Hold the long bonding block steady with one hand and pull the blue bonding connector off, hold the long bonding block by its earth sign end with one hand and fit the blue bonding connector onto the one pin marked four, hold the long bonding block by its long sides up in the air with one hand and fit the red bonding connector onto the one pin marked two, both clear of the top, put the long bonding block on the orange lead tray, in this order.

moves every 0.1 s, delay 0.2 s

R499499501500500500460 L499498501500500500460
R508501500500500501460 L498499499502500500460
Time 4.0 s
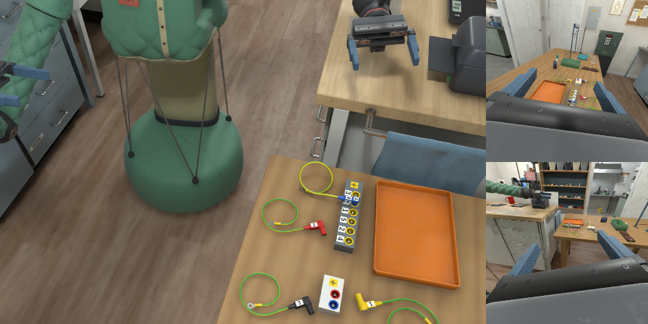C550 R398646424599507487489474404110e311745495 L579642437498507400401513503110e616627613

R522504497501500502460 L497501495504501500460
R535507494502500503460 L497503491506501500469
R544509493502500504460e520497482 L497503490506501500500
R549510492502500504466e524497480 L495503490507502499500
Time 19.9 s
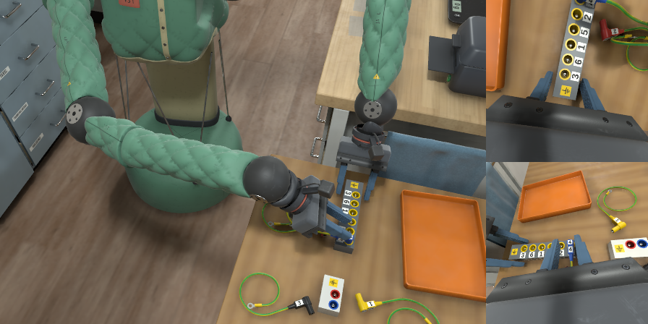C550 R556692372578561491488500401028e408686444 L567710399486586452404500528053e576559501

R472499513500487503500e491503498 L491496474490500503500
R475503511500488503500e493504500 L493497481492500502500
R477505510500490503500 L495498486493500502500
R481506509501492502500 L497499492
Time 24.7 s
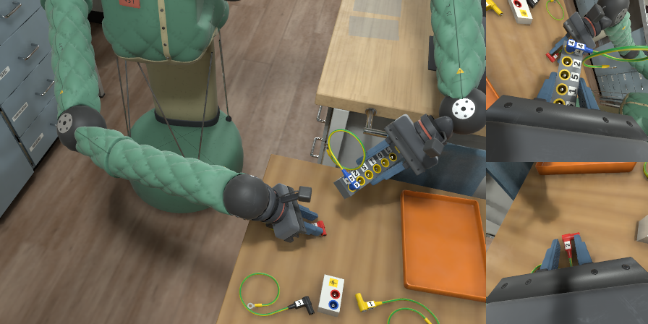C550 R545709382572568513518500402028e403695445 L567677394426566485445453569040e590569508

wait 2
R499498501500500500472
R499497501
hold
R500497502
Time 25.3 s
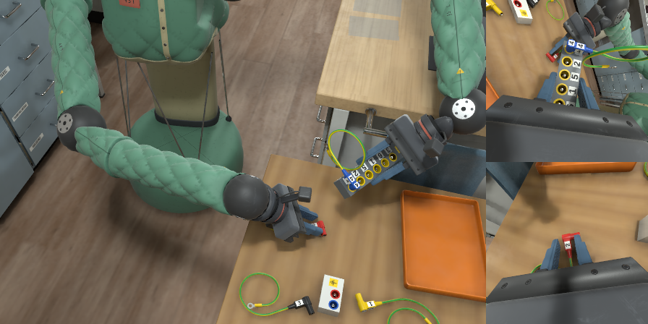C550 R545709382572568513518500402018e403695445 L567677394426566485445453569040e590569508

R499493502502503499500
R498488503504506498500
R498482503507509496500
R499478505509511495500
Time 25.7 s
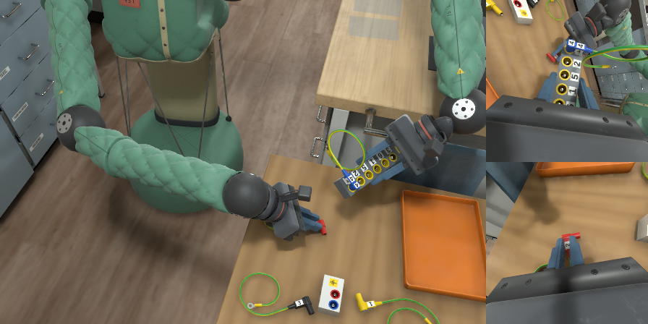C550 R545707382573567512514503401011e402695445 L567677394426566485445453569040e590569508

R499479507510513495500
R499481509511514495500
R500482512511514494500e497515505
R501484514510514494500
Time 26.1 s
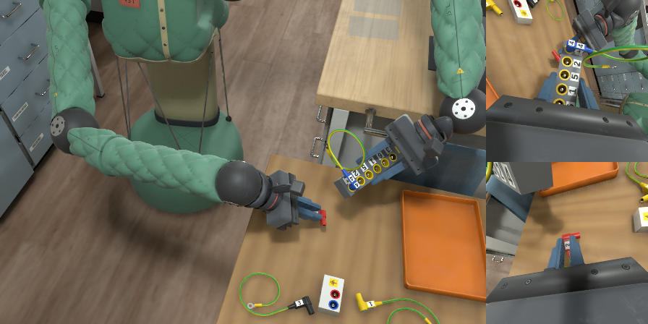C550 R545698385580560507495518402011e397698445 L567677394426566485445453569040e590569508

R502485515510514494500
R502485515510514494500
R502486515509514494500
R501486515509514494500
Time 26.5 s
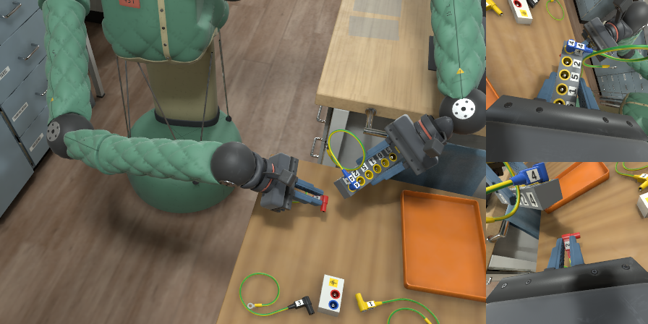C550 R546692391585552498477534409011e393704447 L567677394426566485445453569040e590570508

R501485514510514494500
R501485514510514494500
R501486514510514494500
R501486514510514494500e510517510
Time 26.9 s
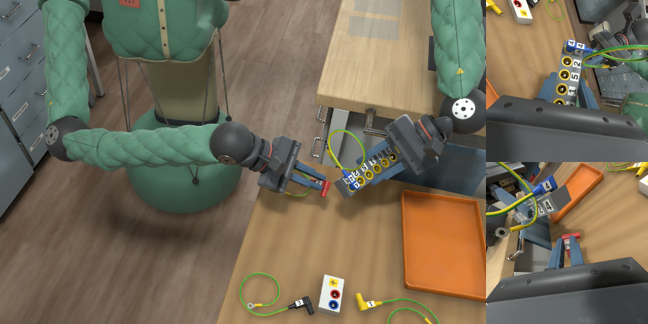C550 R547687396588546486462550422011e390709449 L567677394426566485445453569040e590570508

R502486515510514494500
R501487515509514495500
R500486514509514495500
R501485514510514494500
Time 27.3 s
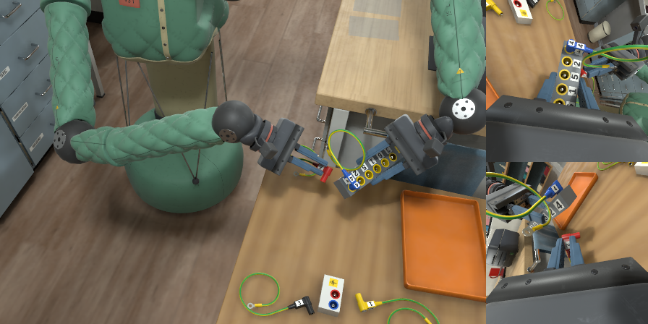C550 R548682402587541474452564440011e394716453 L567677394426566485445453569040e590570508

R503486511510514494500e512502503
R504486506510514494500e504486493
R505485501510514494500e507482491
R508484498510515495500e513482493
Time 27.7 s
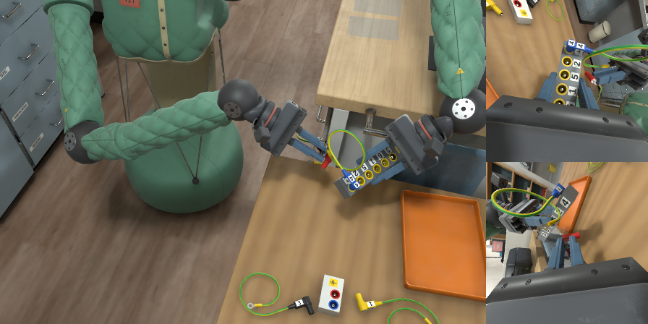C550 R549676406584539461447576462011e397717454 L567677394426566485445453569040e590570508

R509484497510514495500e514477491
R509483497510514494500e511472489
R509483496510514494500e510468488
R509484496510514495500e511466488
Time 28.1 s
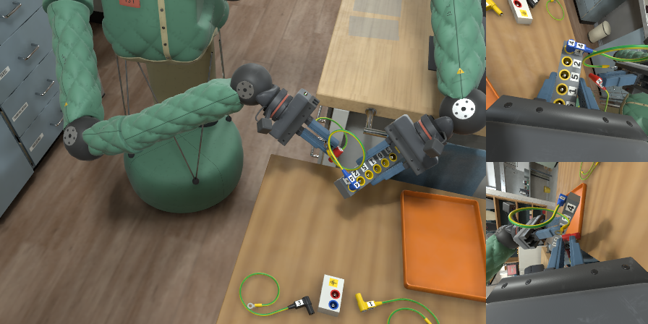C550 R553670405577539449449585486011e401708450 L567677394426566485445453569040e590570508

R508484496510514495500e512465489
R509484497510514494500e513463490
R509483496510514494500e516465493
R509486494510514495500e520471497
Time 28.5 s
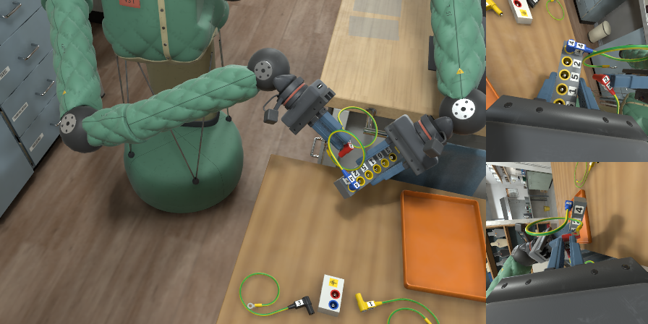C550 R558663402569541440456589510011e405692445 L567677394426566485445453569040e590569508

R514492487509513495500e522469498
R518501479508511495500e521465498
R516508473507506495500e513466497
R510511473506501496500e505474497
